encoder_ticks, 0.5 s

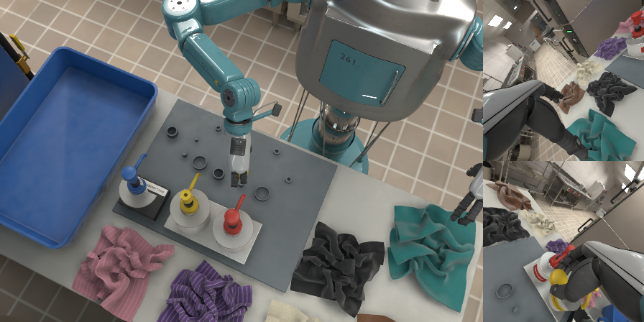R joints 88 49 -80 111 63 -71 47, 507 -174 1144, -1 0 -100, 95 30 -1, 29, tips 15 24 124, 24 68 126, 6 68 126. L joints 85 80 -54 134 79 -89 52, 381 318 1243, 0 0 -100, -100 0 0, 96, tips 15 12 123, 21 -106 124, 4 -106 125. Torso joints 424. Base. Camera 868 -6 2198, -34 -16 -93, -43 90 0
3046,2606,1135,3312,2763,1245,2583,29,15,24,124,24,68,126,6,68,126,3015,2962,1436,3575,2949,1038,2637,96,15,12,123,21,-106,124,4,-106,125,424,0,0,2048

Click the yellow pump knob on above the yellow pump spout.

3067,2586,1163,3008,2885,1313,2289,14,17,49,117,22,55,122,5,54,120,3016,2961,1436,3574,2950,1037,2637,96,15,12,123,21,-106,124,4,-106,125,423,0,0,2048
